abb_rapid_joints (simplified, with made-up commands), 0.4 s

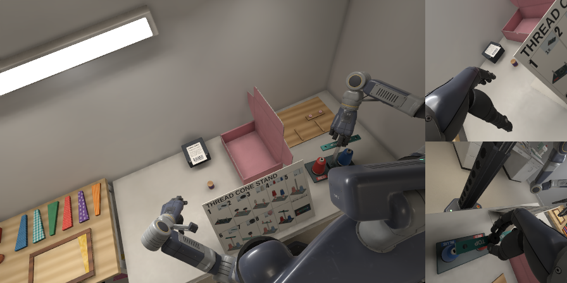R joints 68 87 -91 84 122 -103 -110, 376 -317 241, 0 0 -100, -64 77 0, 24, tips 15 28 125, 24 66 125, 6 66 126, -10 40 66, -22 39 59. L joints 50 29 -5 107 42 -115 -46, 401 381 219, 0 0 -100, -90 43 0, 96, tips 15 12 123, 21 -106 124, 4 -106 125, -13 -107 122, -28 -104 102. Torso joints 650. Base. Camera 16 249 1151, 56 -10 -82, -41 -89 -18
T_ROB_R: MoveAbsJ [67.9,87.1,-91.1,83.6,121.6,-102.9,-110.2], v10, fine, tool0;
T_ROB_R: g_MoveTo 23.6;
T_ROB_R: Set_thumb [15.3,27.6,124.5];
T_ROB_R: Set_index [23.7,66.4,125.1];
T_ROB_R: Set_middle [5.9,66.0,125.7];
T_ROB_R: Set_ring [-9.8,40.2,65.7];
T_ROB_R: Set_little [-21.6,39.3,59.1];
T_ROB_L: MoveAbsJ [50.3,28.8,-4.7,107.0,41.7,-114.8,-46.1], v10, fine, tool0;
T_ROB_L: g_MoveTo 96.0;
T_ROB_L: Set_thumb [15.0,12.0,123.1];
T_ROB_L: Set_index [21.1,-105.7,124.2];
T_ROB_L: Set_middle [4.0,-106.2,125.3];
T_ROB_L: Set_ring [-12.6,-106.9,121.5];
T_ROB_L: Set_little [-28.2,-104.4,102.2];
Set_torso [650.1];
Set_base [0.0,0.0,0.0];

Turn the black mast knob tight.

T_ROB_R: MoveAbsJ [68.6,86.9,-90.9,83.9,121.6,-102.1,-107.8], v10, fine, tool0;
T_ROB_R: g_MoveTo 19.9;
T_ROB_R: Set_thumb [15.3,27.7,123.9];
T_ROB_R: Set_index [23.7,59.3,125.3];
T_ROB_R: Set_middle [5.9,65.0,125.7];
T_ROB_R: Set_ring [-9.9,40.1,65.0];
T_ROB_R: Set_little [-21.3,39.3,58.4];
T_ROB_L: MoveAbsJ [50.3,28.8,-4.8,107.0,41.7,-114.9,-46.1], v10, fine, tool0;
